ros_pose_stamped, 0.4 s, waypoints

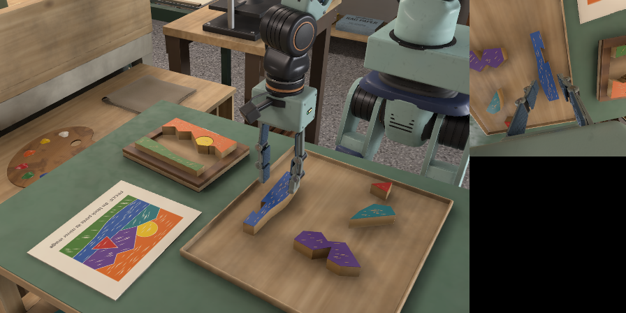R 533 -68 65, 0 0 -100, 8 -100 0, 50. Base. Camera 1167 304 601, -66 -50 -56, -60 80 0
pose: {position: {x: 0.5332, y: -0.0676, z: 0.0650}, orientation: {x: 0.999, y: 0.042, z: -0.002, w: 0.001}}
gripper: {position: 0.0495}
base: {forward: 0.0000, left: 0.0000, turn_left: 0.000}

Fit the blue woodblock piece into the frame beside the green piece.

pose: {position: {x: 0.5329, y: -0.0643, z: 0.0605}, orientation: {x: 0.999, y: 0.055, z: -0.003, w: -0.001}}
